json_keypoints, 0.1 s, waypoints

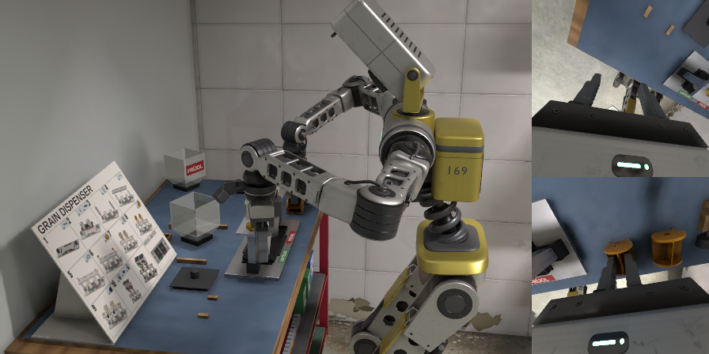R 375 -250 838, 0 0 -100, 0 -100 0, 16. L 345 370 977, 1 0 -100, 29 -96 0, 66. Base. Camera 54 1654 1628, 20 -92 -35, -98 -20 -3
{"right": {"points": [375.2, -250.0, 958.1, 375.2, -232.0, 838.1, 375.2, -268.4, 838.2]}, "left": {"points": [343.6, 369.3, 1096.8, 356.8, 328.3, 976.8, 332.2, 410.7, 976.7]}, "base": [0.0, 0.0, 0.000]}

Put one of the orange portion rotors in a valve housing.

{"right": {"points": [375.2, -250.2, 959.0, 375.4, -240.0, 839.0, 375.1, -260.4, 839.0]}, "left": {"points": [344.5, 368.7, 1097.1, 356.9, 327.0, 977.3, 332.8, 409.5, 976.9]}}
